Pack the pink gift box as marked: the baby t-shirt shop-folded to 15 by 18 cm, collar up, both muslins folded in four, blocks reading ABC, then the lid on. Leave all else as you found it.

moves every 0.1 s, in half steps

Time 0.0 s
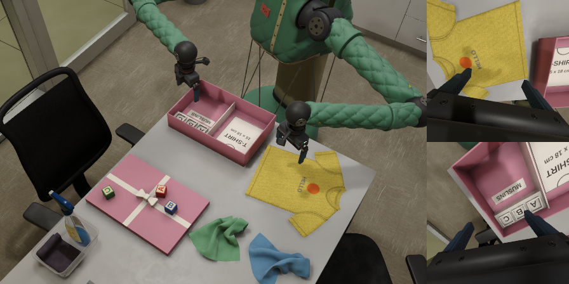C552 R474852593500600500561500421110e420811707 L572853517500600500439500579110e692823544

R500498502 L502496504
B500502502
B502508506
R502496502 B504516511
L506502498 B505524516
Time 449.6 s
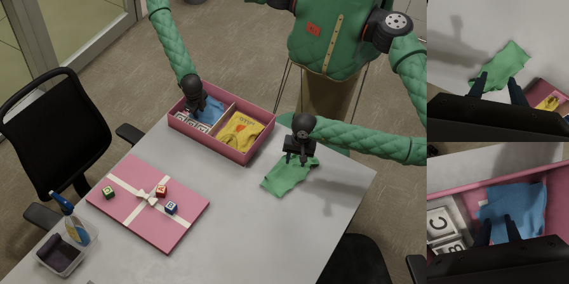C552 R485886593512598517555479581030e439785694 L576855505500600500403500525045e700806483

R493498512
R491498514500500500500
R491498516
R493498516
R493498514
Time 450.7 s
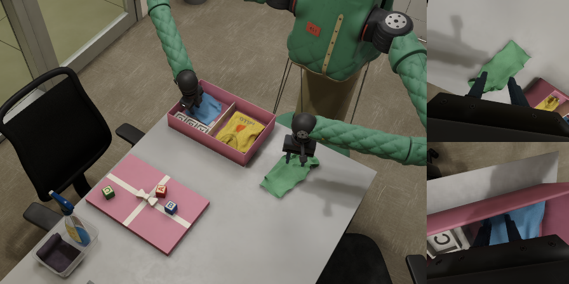C552 R480886599512598517555479581030e440785702 L576855505500600500403500525045e700806483

R502492500
R502486502
R504474500498500500500
R504462496496500502500
R508452490494498504500
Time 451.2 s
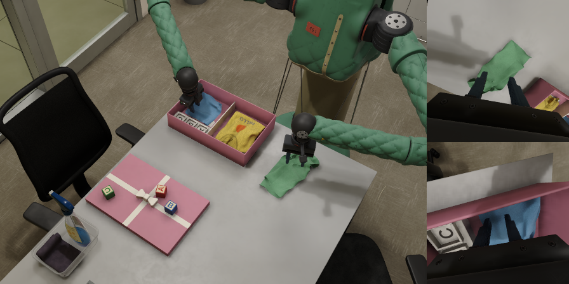C552 R481881598511598516555481581030e440784704 L576855505500600500403500525045e700806483

R513446481494498504504
R521448473492496504500
R524452467490496506508e497482470
R526452463490496506500e496474462
R530456463490494506503
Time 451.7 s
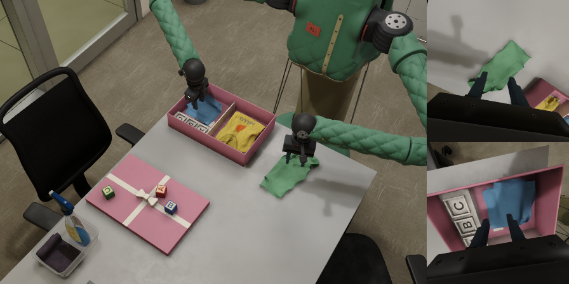C552 R486868591506599508553490584038e440779700 L576855505500600500403500525045e700806483

R532460460490494506500
R530466461490494506503
R526472465492496504500
R523478473494498502500
R517486481496498502500
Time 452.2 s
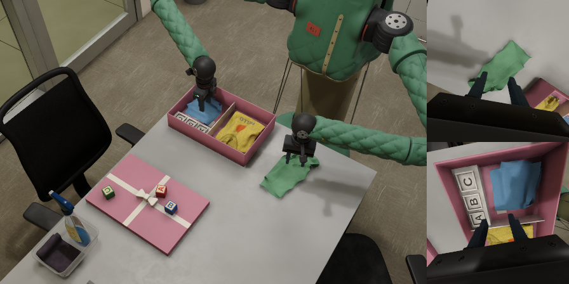C552 R493860581501600501550499587044e439776692 L576855505500600500403500525045e700806483

R512490489498498502500
hold
R504496500
hold
hold
R500496500 L502500502500496500500
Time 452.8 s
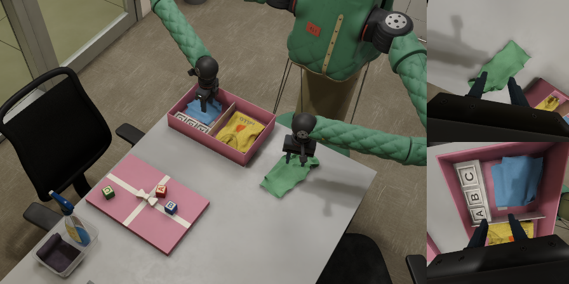C552 R494859579500600500549500587044e439775689 L576855505500600500403500525045e700806483

R498496498 L504500502500492502500
R496496496 L506502502502488504500
R492494496498502498503 L508504502502484504500
R488490493 L512508503504478504500
R481490489498502496500 L512510505506472504500
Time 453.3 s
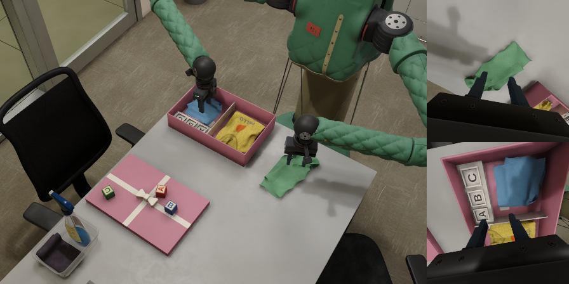C552 R492859578501600499550500587047e439776690 L578857506497600502401497512045e703807484

R477488485496502494500 L512514503506470506500
R475488483494502494506e500496502 L512516503506470506500
R473488479494502492500 L514516505508468506500
R471486477494502490503 L514518505510468506500
R471486477493502488500 L512520505508470506500
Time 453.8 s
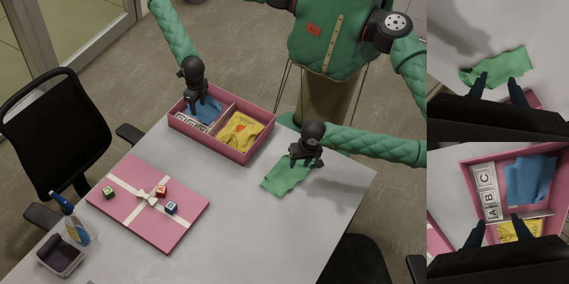C552 R484856573508599494551501586056e439776693 L581861507491599508402493482045e710812487

R467484476491504488505 L512522507508470506500e518514509
R465484474491504488500 L510522508510470504500e518512507
R467484474491502488506 L510522508512470503500
R463484472491502486500 L512526507512470503500
R461482470489502482508 L512526507510470506500
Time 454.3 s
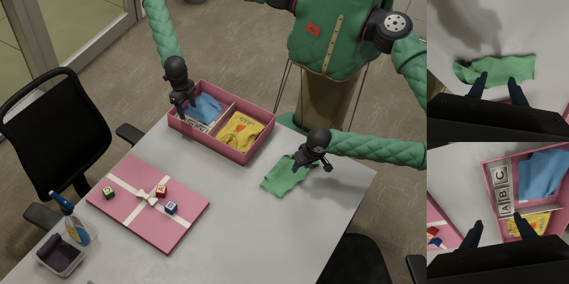C552 R474852565520597487554500584067e439778695 L583869508485598514412493454045e717815490

R458480466485502479500 L510528508512472505500
R454478462485502477508 L510530508512472503500
R452480462485502477500 L510532510512474503500
R456480462485502479505e497516482 L508530510512476503500
R462482468485504481500e499512480 L508526508510480502500
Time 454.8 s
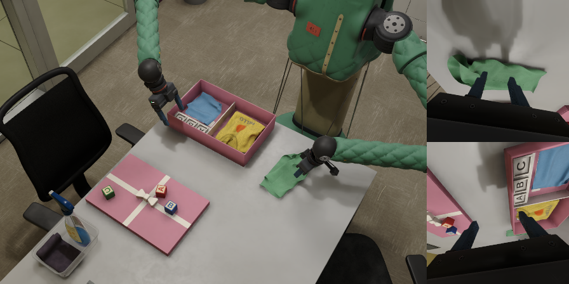C552 R461848555540588474555500583088e439782695 L585878510477595520427497432045e724820493

R473484475489502484500 L508518504508486502500e506514506
R481490485493500488500e497514480 L506514504506490502500e502504504
R490488490494500492500 L504504502504494502500
R496500498
R500494500500502500503 L502498502500498500500
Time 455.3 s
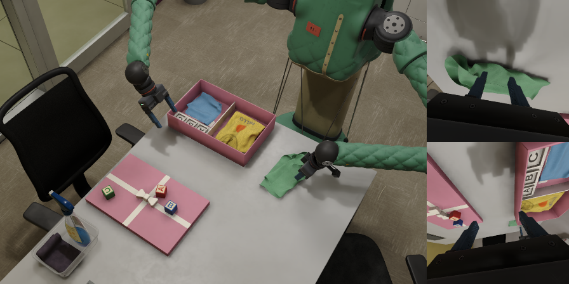C552 R456846551548582468556500583088e439784694 L586881511474594523433500426045e727821495

R504496500
hold
hold
hold
R506498506500498502497 L500496500500504500500
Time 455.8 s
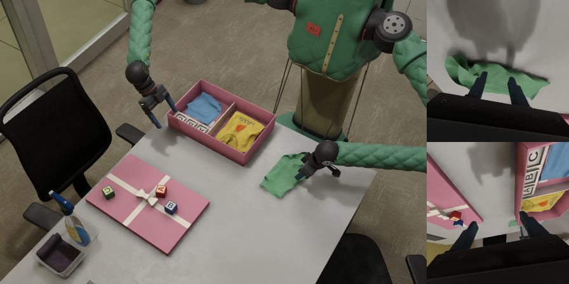C552 R456846550548582468556500583091e439784694 L586881511475594523433500425045e727821495

R510498510502498506492 L500494500498506500500
R517500513505498512500 L500490498498510500500
R523502519507496516492 L500488496498516498500
R531504527509494520500 L498486494498524498500
R536506532509492522492 L496484494498528498497
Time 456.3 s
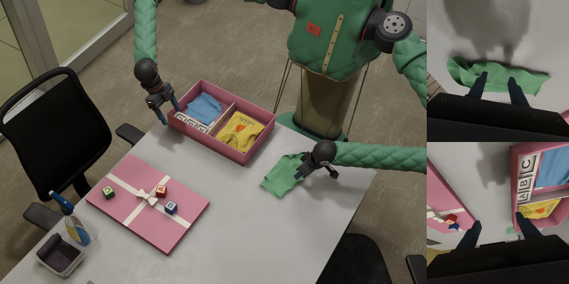C552 R461847555539588474553502585075e439781695 L586879510479595524424499435045e724820493

R538506534509492522500 L496484494498528498500
R538508536511492522494 L496486494498530498500
R540510536511492520500 L496486492498530498500
R540508536509492518496e500488492 L494488490498530498500
R536508538509492516500e500490494 L492490492498530498500
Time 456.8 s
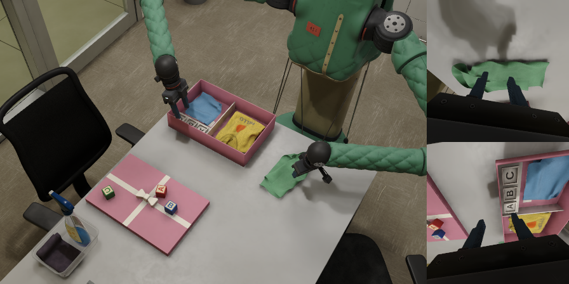C552 R471850564523596484546504588057e439778697 L584876508488595527409500459042e717819491

R536510540507490514497e502494492 L492490492498532500500
R536510540507490512500 L492492490498532500497e465498488
R536510542507490512496 L491490488498530500500
R536510542507492512500 L491490488498530500500
R538514544506492510500 L490494490498532500500
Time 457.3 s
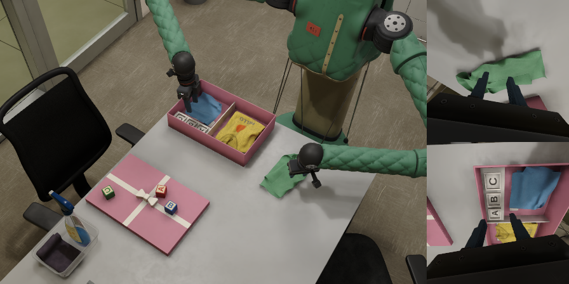C552 R480854575512599491538504592050e440777700 L581874505496596528401499488039e710818488

R536510540504492508500 L487494489498530500500
R534512540504492508496 L487494489500530500500
R532512539504492508500 L487494489500530500500
R530514535504492508500 L487494489500532500497
R525514531504494506500 L487496489500530500500
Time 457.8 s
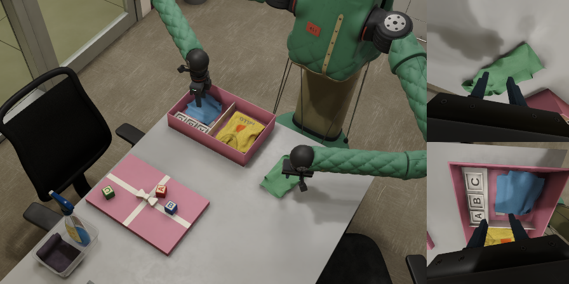C552 R489858586505600496531503595046e440778703 L577873502504596528401499517039e701818486

R521516527504494504500 L487496487500530500500
R517516523502494504500 L487496489502530498500
R515516519 L487498489502530498500e456496492
R515518517502498502500e497500488 L487500489502530498500e456496492
R513518515502498502500 L487502489504530498500e456500494
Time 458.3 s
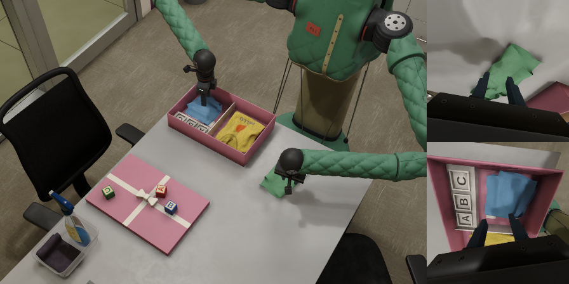C552 R493863592502600498527501596046e440780704 L573873498514595527410500545036e692817484

R513520513502496502500 L485502489506532498500
R511522512 L485502489504530498497
R508524510500498502500 L486506491504530496500
R506526510 L488508491504530496500
R506530506502500502500 L488508493504530496500
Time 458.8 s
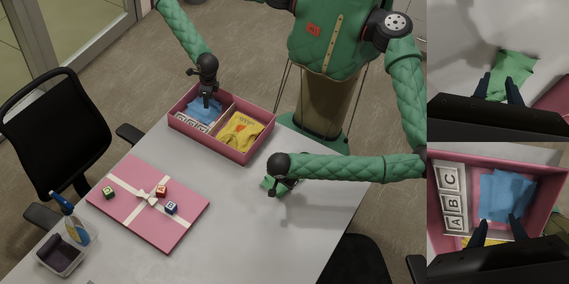C552 R495871595500600499525501597046e440782704 L568875495525593526427500569033e681817483

R504532504 L490508494504528496500
R504534500 L492510498504528498500e458484496
R504536500 L494512498502528496500e458470494
R502532502 L496510498502524496500e460478496
R502528502 L496510500502518496500e466496500
